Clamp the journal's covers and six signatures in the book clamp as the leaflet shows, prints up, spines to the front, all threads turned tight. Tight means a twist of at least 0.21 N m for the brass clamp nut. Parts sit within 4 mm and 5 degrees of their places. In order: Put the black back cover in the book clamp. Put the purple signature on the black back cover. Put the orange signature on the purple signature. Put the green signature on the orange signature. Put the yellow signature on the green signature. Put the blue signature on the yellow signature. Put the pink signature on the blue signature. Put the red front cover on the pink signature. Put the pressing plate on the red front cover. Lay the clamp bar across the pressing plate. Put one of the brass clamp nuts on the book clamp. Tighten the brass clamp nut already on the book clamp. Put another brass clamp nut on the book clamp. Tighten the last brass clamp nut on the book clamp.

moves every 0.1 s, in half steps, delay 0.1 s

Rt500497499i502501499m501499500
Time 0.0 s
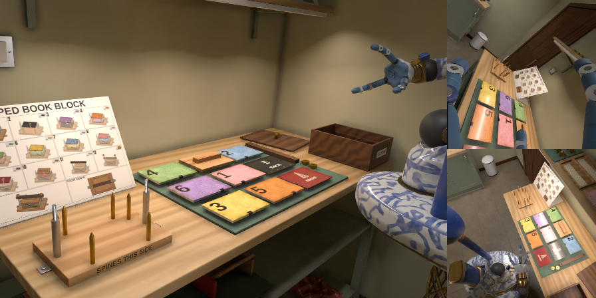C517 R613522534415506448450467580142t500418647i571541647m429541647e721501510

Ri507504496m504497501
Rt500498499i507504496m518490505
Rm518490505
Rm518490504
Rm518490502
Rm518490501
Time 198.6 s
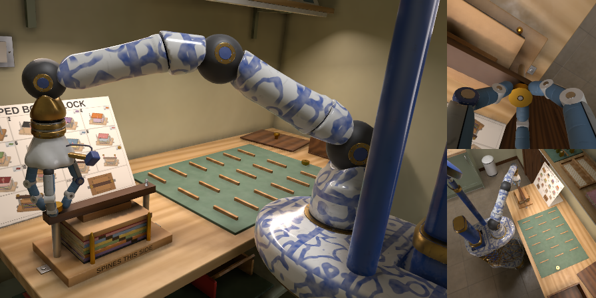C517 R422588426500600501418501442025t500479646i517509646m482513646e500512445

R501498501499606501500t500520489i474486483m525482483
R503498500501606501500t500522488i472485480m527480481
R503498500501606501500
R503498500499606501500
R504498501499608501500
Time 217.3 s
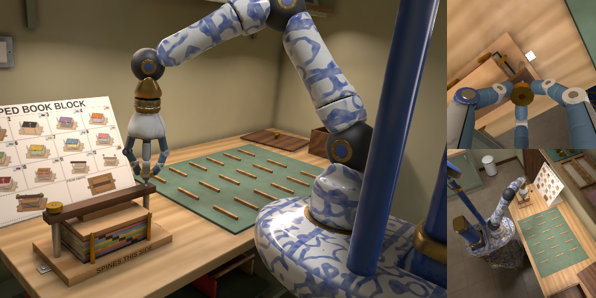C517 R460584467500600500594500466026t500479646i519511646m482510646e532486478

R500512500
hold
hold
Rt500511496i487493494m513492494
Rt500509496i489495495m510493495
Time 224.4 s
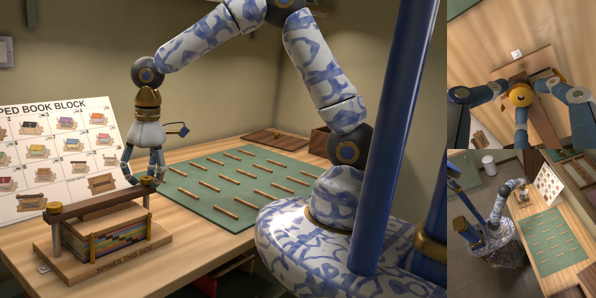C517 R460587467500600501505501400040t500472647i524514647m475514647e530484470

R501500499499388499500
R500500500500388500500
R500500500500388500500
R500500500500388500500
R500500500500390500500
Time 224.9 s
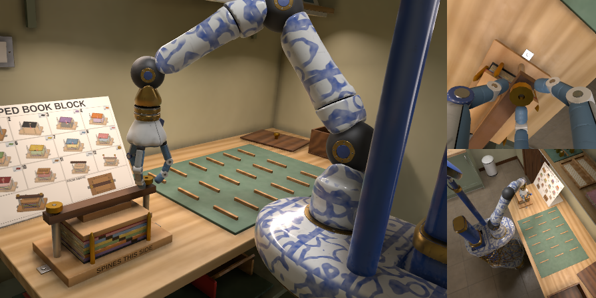C517 R460587467501600500589500454040t500472647i524514647m475514647e531486478

R501500501500398500500
R500498500500436500500
R500500500500476500500
hold
hold
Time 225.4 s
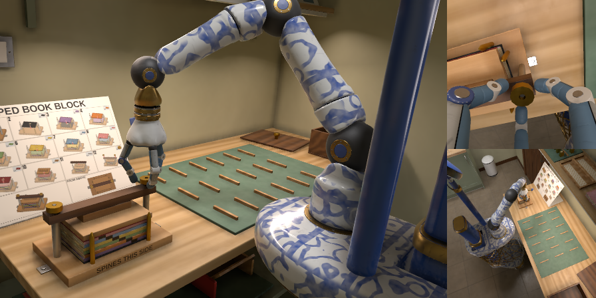C517 R460588467501600501600499502040t500472647i524514647m475514647e531488482

Rt500503500i497498500m503499500
Rt500505500i495497500m505497500
Rt500505500
Rt500505500i495497500m505497500
Rt500505500i499499500m505497500
Rt500501500m505497500
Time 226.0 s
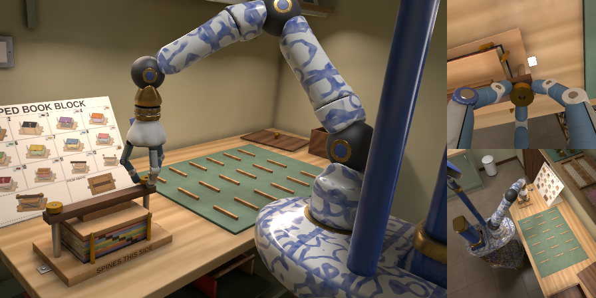C517 R460587467501600501600499501029t500478647i521512648m481511648e531488482

Rt500504498i492495496m506497497
Rt500508496i486492494m511494494
R501500501500508500500t500510496i485492493m512494493
R500498500500546500500t500509496
R500498500500588500500i487493494
R500498500500608500500t500510496m512493494
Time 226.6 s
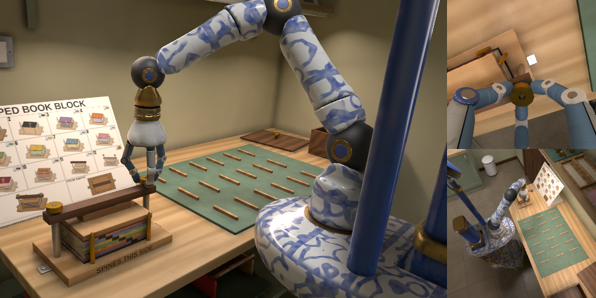C517 R460588467501600500595499468027t500479646i519511647m482511646e531487479

R501498501500612500500t500511495i484492492m513492493
R501498501500612500500t500512494i483491491m514491492
R503498500500612500500i482491491m515490492
R501498499500612500500t500512495
R501498499500612500500
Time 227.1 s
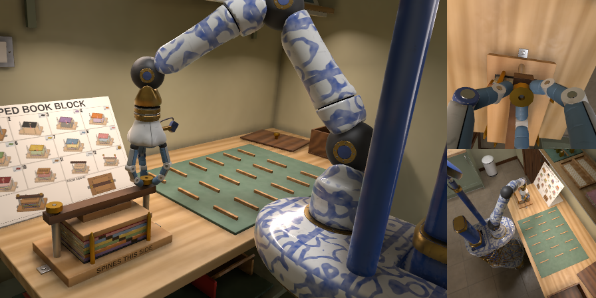C517 R460588467501600500521500402026t500479646i519510646m482510646e530484471

R501498499500612500500
R503498500500612500500
R501498501500610500500
R500498500500612500500
R501498499500612500500
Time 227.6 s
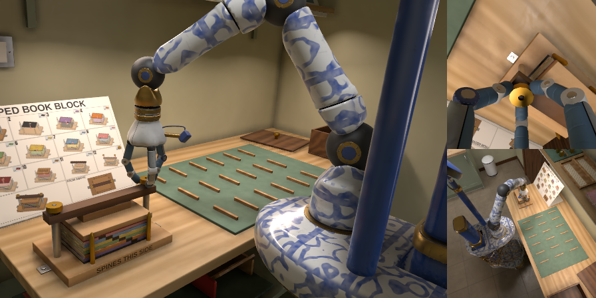C517 R460588467500600500426500433026t500479646i519510646m482510646e529483464

R501498499500610500500i483493492m515489492
R501498499500612500500
R503498500500612500500
R501498501500612500500
R500498500500612500500
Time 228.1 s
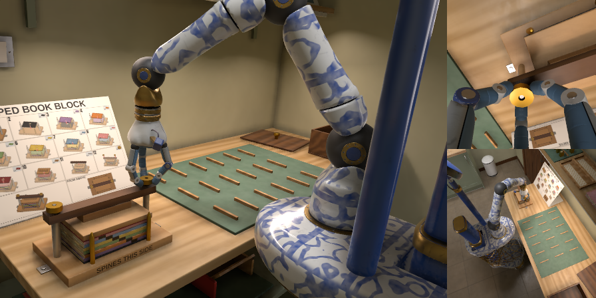C517 R460588467500600500404500529026t500479646i518511646m482510647e529482458

R500498500500612500500
R501498499500610500500
R503498500503612500500
R501498501503612500500
R501498501500612500500
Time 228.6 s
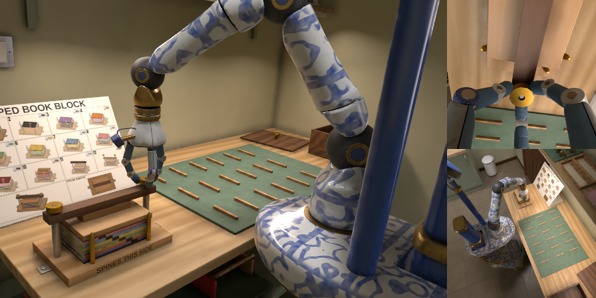C517 R460588467501600501477500597026t500479646i518511647m482510647e528482452

R501498501500610500500
R503498500500612500500
R503498500501612501500
R501500501501612501500
R501500501500612500500
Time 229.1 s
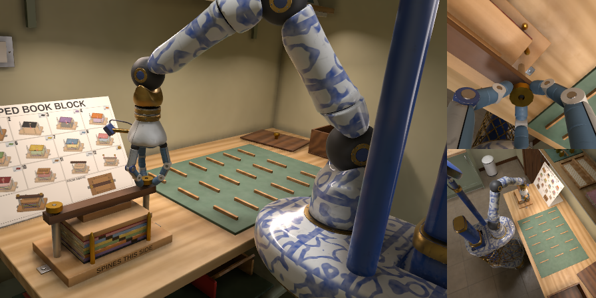C517 R460588467500600500571500570026t500479646i519510646m482510647e527482446

R501498501500612500500e492506468
R501498501501604499500
R503498500503566500500
R503498500500524500500
R501498501500504500500
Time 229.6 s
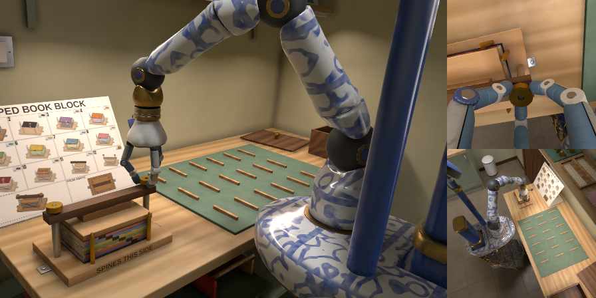C517 R460587467500600500600500506026t500478646i518510646m482509647e525484440

hold
Rt500510496i488495495m512492494
R501498501500496500500t500503498i496498498m504497498
R500498500500492500500t500499500i501500500m499500500
R500500500500478500500t500499500i501501500m499501500
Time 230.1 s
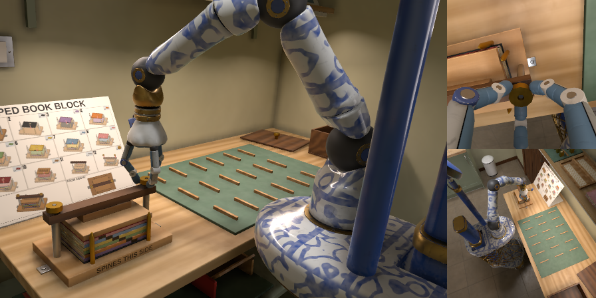C517 R460587467500600500600500508028t500477646i519510647m480510647e525484441

R500500500500460500500t500499500i501501500m499501500
R501500501500430500500t500498500i502501500m499501500
R501500499500404500500t500495500i505502500m495503500
R500498500500392500500m496503500
R500498500499388499500t500497500i503502500
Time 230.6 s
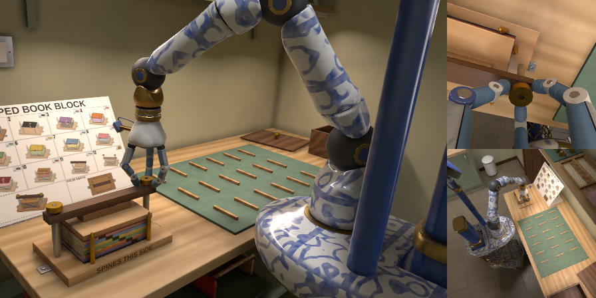C517 R460587467500600500572500570038t500472647i523513647m476512647e526482445

R500498500499388499500
R500500500500390500500
R500500500500388500500
R500500500499388499500
R500498500499388499500
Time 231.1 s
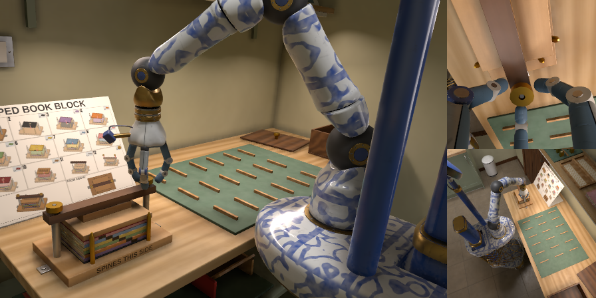C517 R460588467501600500476500597040t500471647i524514647m475513647e527482452

R500498500500388500500
R500500500500390500500
R500500500499388499500
R500500500499388499500
R500500500500388500500
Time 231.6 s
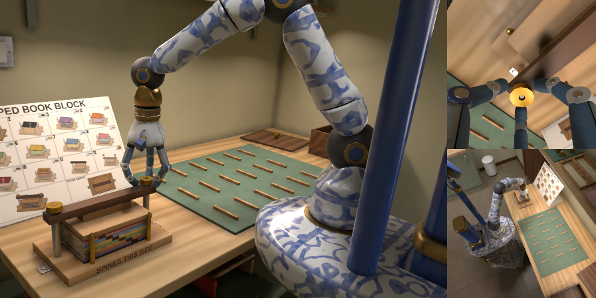C517 R460587467501600500404501529040t500471647i524514647m475513647e528482458

R500500500500388500500
R500498500499388499500
R500498500499390499500
R500500500500390500500
R500500500500388500500
